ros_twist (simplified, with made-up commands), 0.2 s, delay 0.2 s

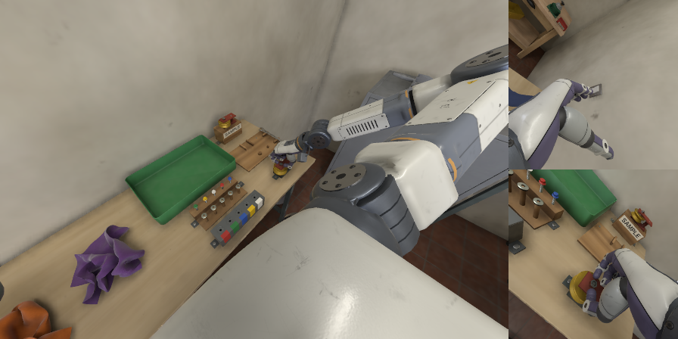R 335 -473 56, 0 0 -100, 98 21 0, 10, tips 17 29 106, 18 65 108, 6 43 74, -10 40 66, -22 39 60. L 468 480 592, 98 19 9, 16 -94 29, 96, tips 15 12 123, 21 -106 124, 4 -106 125, -13 -107 122, -28 -104 102. Base. Head -47 51. Camera 102 -56 593, 43 -47 -77, -73 -68 0

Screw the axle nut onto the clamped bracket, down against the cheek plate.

right_twist: {linear: {x: 0.001, y: 0.002, z: -0.001}, angular: {x: 0.02, y: 0.04, z: 0.44}}
right_gripper: {position: 0.010}
right_thumb: {thumb_x: 0.000, thumb_y: 0.000, thumb_z: 0.000}
right_index: {index_x: 0.000, index_y: 0.000, index_z: 0.000}
right_middle: {middle_x: 0.000, middle_y: 0.000, middle_z: 0.000}
right_ring: {ring_x: 0.000, ring_y: 0.000, ring_z: 0.000}
right_little: {little_x: 0.000, little_y: 0.000, little_z: 0.000}
left_twist: {linear: {x: 0.000, y: 0.000, z: 0.000}, angular: {x: 0.00, y: 0.00, z: 0.00}}
left_gripper: {position: 0.096}
left_thumb: {thumb_x: 0.000, thumb_y: 0.000, thumb_z: 0.000}
left_index: {index_x: 0.000, index_y: 0.000, index_z: 0.000}
left_middle: {middle_x: 0.000, middle_y: 0.000, middle_z: 0.000}
left_ring: {ring_x: 0.000, ring_y: 0.000, ring_z: 0.000}
left_little: {little_x: 0.000, little_y: 0.000, little_z: 0.000}
cmd_vel: {linear: {x: 0.000, y: 0.000}, angular: {z: 0.00}}
head: {pan: 0.00, tilt: 0.00}
